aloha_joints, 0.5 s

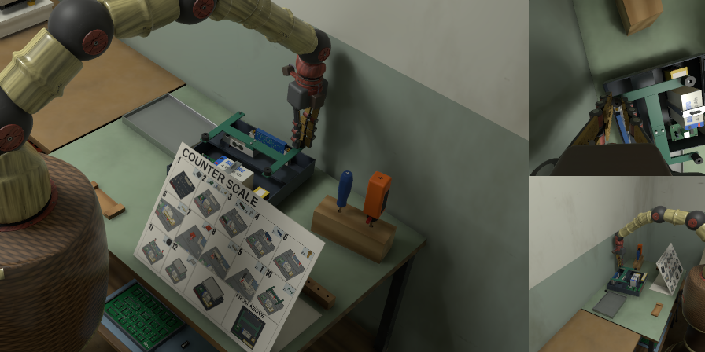R joints 32 53 25 50 0 52 89, 680 -401 127, 0 0 -100, -86 50 0, 18. Torso joints 409. Base. Camera -845 -790 1367, 72 22 -66, 36 -93 8
[0.552, 0.924, 0.433, 0.879, -0.006, 0.901, 1.550, 0.14, 0.409, 0.000, 0.000, 0.000]

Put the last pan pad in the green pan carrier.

[0.551, 0.909, 0.433, 0.888, -0.006, 0.907, 1.551, 0.21, 0.409, 0.000, 0.000, 0.000]
